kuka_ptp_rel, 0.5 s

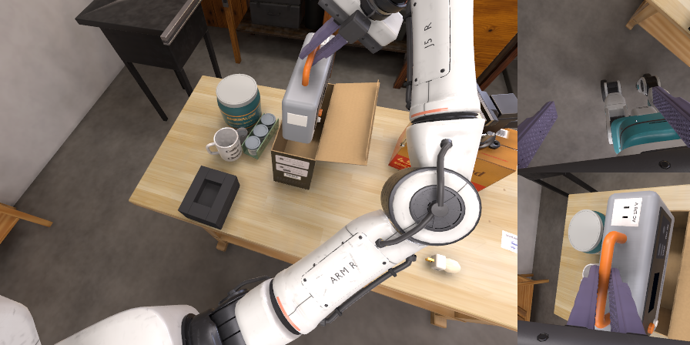R joints -3 117 20 54 -48 94 -151, 440 -588 388, 53 26 -81, -58 -58 -57, 14. L joints 144 35 -94 94 -42 112 -113, 326 156 388, 0 0 -100, 0 -100 0, 128. Torso joints 383. Camera 62 -317 748, 44 -13 -89, -44 -89 -9

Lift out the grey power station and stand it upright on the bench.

R: PTP_REL {A1 4.03, A2 1.83, A3 -0.82, A4 -1.00, A5 -1.07, A6 2.59, A7 3.40}
R: GRIP(0.2)
L: PTP_REL {A1 0.07, A2 0.16, A3 0.04, A4 0.17, A5 0.05, A6 0.00, A7 0.05}
